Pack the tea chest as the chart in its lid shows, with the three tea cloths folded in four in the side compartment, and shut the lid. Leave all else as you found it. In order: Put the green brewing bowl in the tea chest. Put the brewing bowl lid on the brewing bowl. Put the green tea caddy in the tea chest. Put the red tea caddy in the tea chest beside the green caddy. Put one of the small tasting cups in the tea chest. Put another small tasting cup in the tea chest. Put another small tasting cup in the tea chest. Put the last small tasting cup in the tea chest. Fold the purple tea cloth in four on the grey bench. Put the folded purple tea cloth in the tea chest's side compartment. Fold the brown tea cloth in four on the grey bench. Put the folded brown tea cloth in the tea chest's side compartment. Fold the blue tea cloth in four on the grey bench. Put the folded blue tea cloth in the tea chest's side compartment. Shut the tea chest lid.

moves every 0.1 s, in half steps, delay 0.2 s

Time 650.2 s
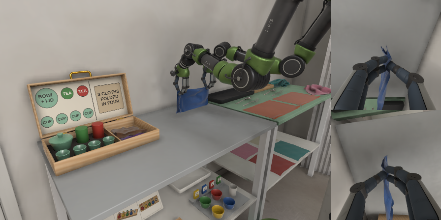C519 R562571559494600508563510423000t500493646i512508646m488508647e648533494 L520571525495600507435491575000t500510645i512496647m488496647e577535433

R501498498
hold
hold
hold
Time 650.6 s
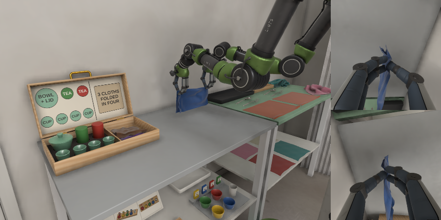C519 R562571559493599508563511423000t500493646i512508646m488508647e648533494 L519571525494600508435490575000t500510645i512496647m488496647e576535434

hold
hold
hold
hold
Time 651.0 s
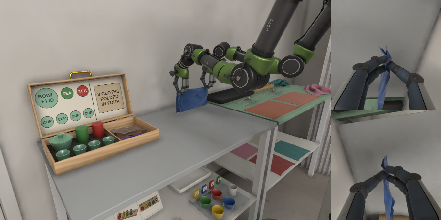C519 R561571559493599508563511423000t500493646i512508646m488508647e648533494 L519571525494600508435490575000t500510645i512496647m488496647e576535434

hold
hold
hold
hold
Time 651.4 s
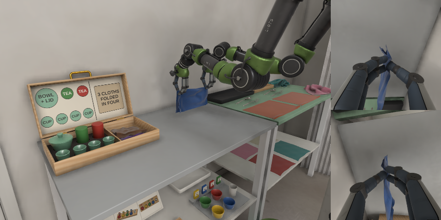C519 R562571559493599508563511423000t500493646i512508646m488508647e648533494 L519571525494600508435490575000t500510645i512496647m488496647e576535434

hold
R502514497 L501514498
R502532497 L502532497501500503500
R508544491 L508544491502500504500
R513546484502500504500 L514546483504500505500
R520542477504500505500 L521542475507500504500
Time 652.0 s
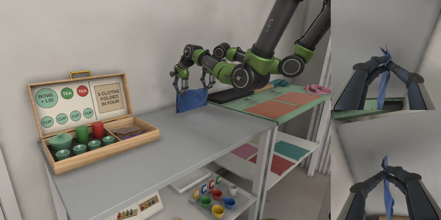C519 R562573559493599508563511423000t500493646i512508646m488508647e648533494 L519573525494600508435490575000t500510645i512496647m488496647e577535434

R524538470506500506500 L524536470507500504500
R530530465507500504500 L530530465506500506500
R532526461507500504500 L532524461504498505500
R533522460 L533522460505498503500
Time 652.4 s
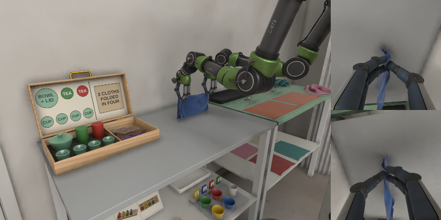C519 R564581556491599510562513423000t500493646i512508646m488508647e654536490 L522581521491599511435486575000t500510645i512496647m488497647e581538426

R533520460505500503500 L533520460505500503500
R532522461506500506500 L533522460507500504500
R532524461507500507500 L532524461507500507500
R531528460509500508500 L530528462509500508500
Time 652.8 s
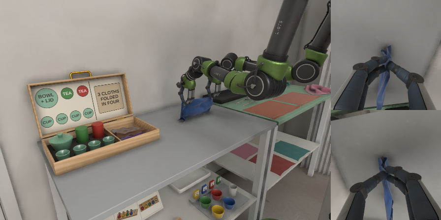C519 R569584550490599513562516423000t500493646i512508646m488508647e660538485 L526584516489599513435483574000t500510645i512496647m488497647e585539420

R530530462509500508500 L528532464509500508500
R527534465509500508500 L527534465510500507500
R528536468509500508500 L529536466510500507500
R526538467510500507500 L528538468509500508500
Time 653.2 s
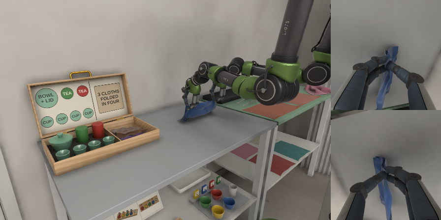C519 R573588544486597517561522424000t500493646i512507646m488508647e668540480 L531588510485597517436477573000t500510645i512496647m488497647e590541411

R528538468510500507500 L528538468509500508500
R526538467510500507500 L526538467509500508500
R526538467507500507500 L526536467510500507500
R526538467507500507500 L526536467508500505500
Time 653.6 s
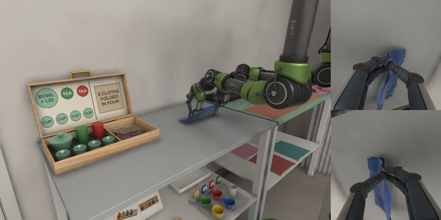C519 R577594540482596522560529425000t500493646i512507646m488508647e675541476 L535594505481596522437471572000t500510645i512496647m488497647e594541403

R528536468506500506500 L527536465507502504500m500519490
R527534465506498506500 L529536466506502506500
R528532468507500504500 L528534468506500506500
R521524475505500503500 L521524475
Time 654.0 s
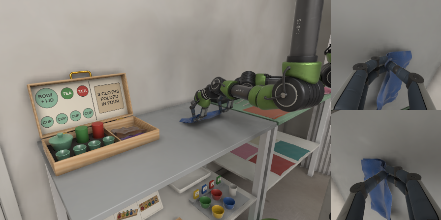C519 R581600535478594526559534427000t500493646i512507646m488508647e682541473 L539600500478594527438466570000t500510645i512496646m488497647e598540395

hold
hold
hold
hold
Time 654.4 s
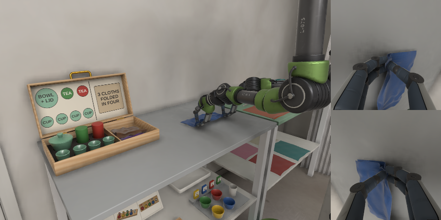C519 R585605531476593529558537428000t500493646i512507646m488507647e686541471 L543605496476593529439462570000t500510645i512496646m488497647e599540390

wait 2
Rt500521488i500486493m500483492 Lt500480489i500515492m500516491
R501496498t500507495i500497497m500496496 Lt500493495i500502496m500502496
Rt500490499i500510500m500510499 L501496498t500508500i500487500m500487500
Rt500484500i500515501m500515500 Lt500514501i500482501m500482500
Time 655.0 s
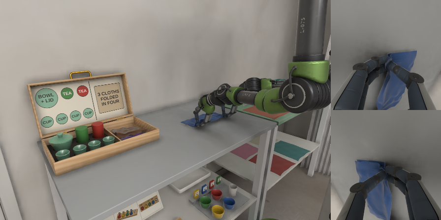C519 R585605530476593529558537428000t500493646i512507646m488508647e687541471 L543605496476593529439462570000t500510645i512496646m488497647e599540390

R501496498t500481501i500516501m500516501 L501494498t500517502i500481502m500480501
Rt500489501i500510501m500510501 Lt500510501i500489501m500488501
R504496498i500504500m500503500 Lt500503500i500496500m500495500
hold
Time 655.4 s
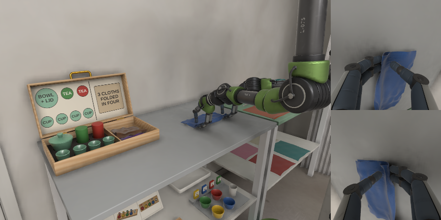C519 R585605530476593529558537428022t500480645i512519647m488519647e687541471 L543605496476593529439462570022t500521645i512481647m488482646e599540390

Rt500501500i500499500
R501498498
hold
hold
R512472500493504496500t500493500i500507500m500507500 L508472495495496492500t500507500i500493500m500493500
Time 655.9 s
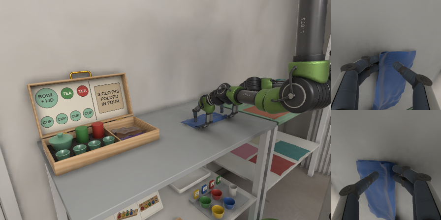C519 R585604530476593529558537428029t500476645i512523647m488523647e687541471 L543604496476593529439462570029t500524645i512477647m488477646e599540390

R523448501485506490500 L514450493490490486500
R528438504483508489500 L518442498489480481500
R529446507483510489500 L519452503490472482500
R527458513484512492500 L517466511492466483500
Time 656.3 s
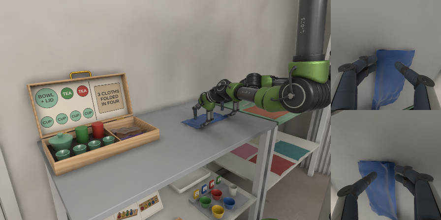C519 R587600531480595525558532425040t500471645i512528647m488528647e687541471 L544600496479594525435467568040t500529645i512472647m488472646e599540390

R527464517485512493500i500501500 L516474515494464484500
R527468520487512494500 L515478517494462484500
R528470523488512492500 L515480517494460484500
R530474524488512492500 L515482517494460484500
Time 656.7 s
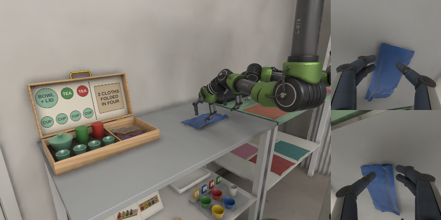C519 R591593533485597518554523419043t500469645i512529647m488530647e687541470 L546595497484597518421477557043t500531645i512470647m488470646e597540394

R531476525488512492500 L515484517494462484500
R530480524490512493500 L514490519494460487500
R528484523492510495500 L515496521497460491500
R526490522493508496500 L515502521498458492500
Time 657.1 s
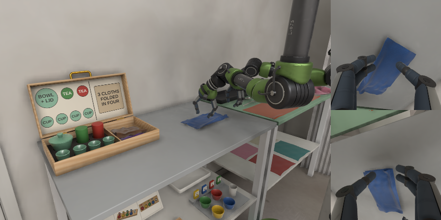C519 R596589537490599512549515414043t500469645i512530647m488530647e685541471 L549592500490599512409486538043t500531645i512470647m488470646e594541402

R526492522495508497500 L516506523497458493500
R526494522495508497500 L516506523497460493500
R525494524 L516508523497460493500
R525496524497506498500 L516508523499460494500
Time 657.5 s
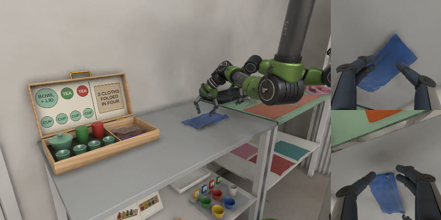C519 R600587540493599509545511412043t500469645i512530647m488530647e683541471 L551593504492599509402491516043t500531645i512470647m488470646e592541410

R525496524495506497500 L515508524499458494500
R527496525496508495500 L514506523499458494500
R527496525496508495500 L514506523497458493500
R528498523495508497500 L515508521497458493500
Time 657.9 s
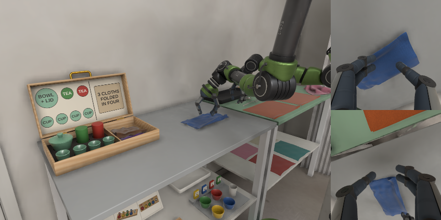C519 R604587544495600506542508410043t500469645i512530647m488530647e682541471 L553594507494600506400494494043t500531645i512470647m488470646e591540419

R528498523495508497500 L516508523497458493500
R528498523 L516508523497458493500
R527496525497506498500 L514506523497460493500
R526496522497506498500 L514508523497460493500
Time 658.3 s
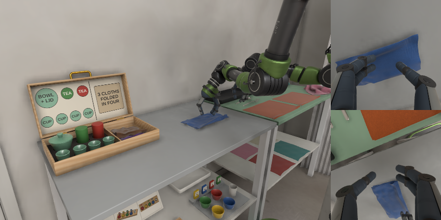C519 R609587548497600504538505408043t500469645i512530647m488530647e681541472 L556596511496600504404497471043t500531645i512470647m488470646e589538428

R526496522496508495500 L515508521497458493500
R526498522496508495500 L515508521499458494500
R525498524496506495500 L515506521499460494500
R518498516497504498500 L509504515498472496500
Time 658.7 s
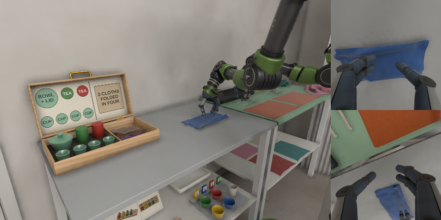C519 R613586553499600501535502406043t500469645i512530647m488530647e680541474 L559597516499600502415500447043t500531645i512470647m488470646e588534439

hold
R504498501
hold
hold
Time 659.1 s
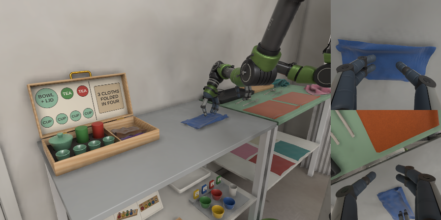C519 R615586555500600500533500406043t500469645i512530647m488530647e679541474 L560598518500600500422501437043t500531645i512470647m488470646e587532443

L501498498
L501504498
L501514498
L501524498
L500530500503500499500
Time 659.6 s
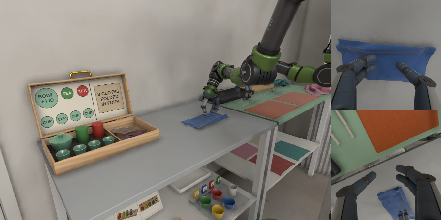C519 R616586555500600500533500406043t500469645i512530647m488530647e679541474 L560598518501600500422501437043t500531645i512470647m488470646e587532444

L498532499
L498532499
L499526497
hold
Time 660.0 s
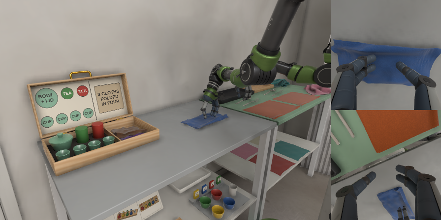C519 R616586555500600500533500406043t500469645i512530647m488530647e679541474 L560603518501600501422501437043t500531645i512470647m488470646e587532444

hold
hold
hold
hold
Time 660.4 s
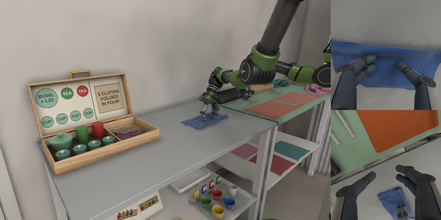C519 R616586555500600500533500406043t500469645i512530647m488530647e679541474 L560606518501600501422502437043t500531645i512470647m488470646e587532445

L499500497
L499502497
L501506498
L501506498
L501506498
L501506498
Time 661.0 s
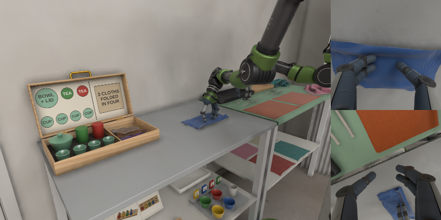C519 R616586555500600500533500406043t500469645i512530647m488530647e679541474 L560607518501600501422502437043t500531645i512470647m488470646e587532445

L501506498
L501508498
hold
hold
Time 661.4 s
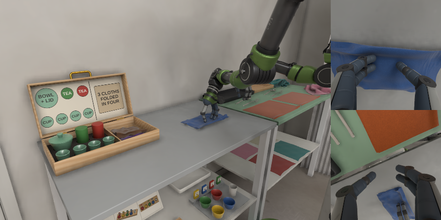C519 R616586555500600500533500406043t500469645i512530647m488530647e679541474 L560607518501600501422501437043t500531645i512470647m488470646e587532445

hold
Lt500496500i500504500m500504500
L499506497i500505500m500505500
L499504497
Lt500496500i500505500m500505500
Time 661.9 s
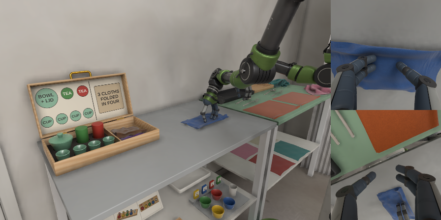C519 R616586555500600500533500406043t500469645i512530647m488530647e679541475 L560607518500600501422501437042t500530645i512471647m488472646e587531446

Lt500496500i500505500m500505500
Li500505500
Lt500496500i500505500m500505500
Lt500496500i500505500m500505500
